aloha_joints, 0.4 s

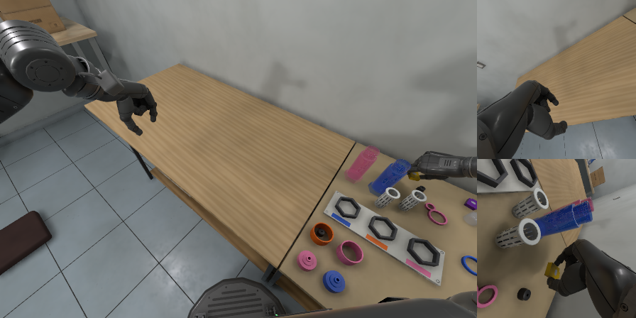R joints 31 78 -49 49 142 -56 -123, 404 -668 868, 36 -23 -91, 54 84 0, 14, tips 15 27 125, 15 67 125, 7 44 65, -10 41 58, -22 41 53. L joints 85 54 -66 112 76 -76 29, 474 178 1114, 0 0 -100, -88 48 0, 22, tips 15 -21 125, 15 -73 126, 7 -43 74, -10 -40 66, -21 -39 60. Torso joints 340. Base. Camera 74 -11 1427, 64 -7 -77, -11 -99 0
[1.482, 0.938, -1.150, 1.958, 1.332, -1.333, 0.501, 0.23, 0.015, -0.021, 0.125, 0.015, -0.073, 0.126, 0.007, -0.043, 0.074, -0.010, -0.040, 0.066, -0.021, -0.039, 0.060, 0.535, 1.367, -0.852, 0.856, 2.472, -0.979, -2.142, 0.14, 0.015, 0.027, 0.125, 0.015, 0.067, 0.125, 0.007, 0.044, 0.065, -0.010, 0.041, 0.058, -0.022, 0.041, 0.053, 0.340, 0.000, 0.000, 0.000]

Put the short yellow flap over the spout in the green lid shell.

[1.481, 0.938, -1.150, 1.958, 1.331, -1.333, 0.501, 0.23, 0.015, -0.021, 0.125, 0.015, -0.073, 0.126, 0.006, -0.043, 0.074, -0.010, -0.040, 0.065, -0.021, -0.039, 0.060, 0.613, 1.519, -0.791, 1.012, 2.377, -1.059, -1.944, 0.00, 0.015, 0.033, 0.123, 0.016, 0.061, 0.124, 0.007, 0.044, 0.065, -0.010, 0.041, 0.059, -0.021, 0.040, 0.053, 0.340, 0.000, 0.000, 0.000]
